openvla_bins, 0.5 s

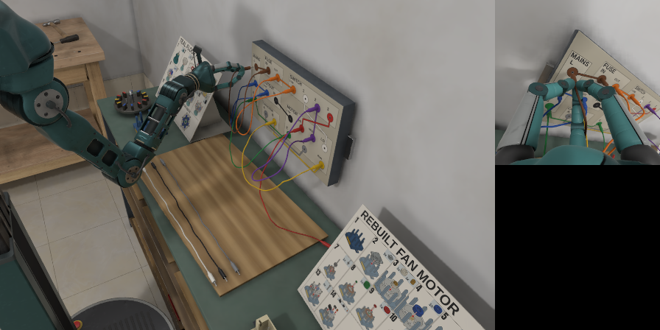R -26 -306 1264, 94 -25 23, 33 55 -77, 0, tips 0 -14 152, 5 3 153, -4 2 153. Base. Camera 1766, 2 -77 -63

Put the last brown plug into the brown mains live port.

137 126 132 128 128 128 6 128 128 128 128 128 128 128 128 128 128 128 128
